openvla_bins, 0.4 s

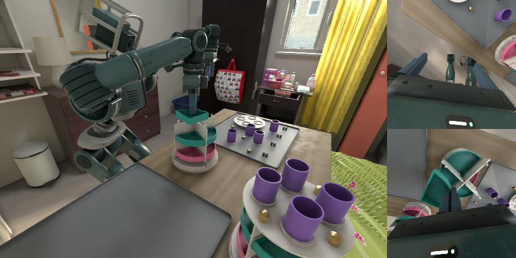R -2 -65 591, -1 89 46, 14 -45 88, 3. L 87 -283 932, -2 89 46, -27 44 -86, 110. Base. Camera 1240, 2 -89 -46

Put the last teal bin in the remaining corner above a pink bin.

151 87 184 127 139 133 1 128 128 128 128 128 128 254 128 128 128
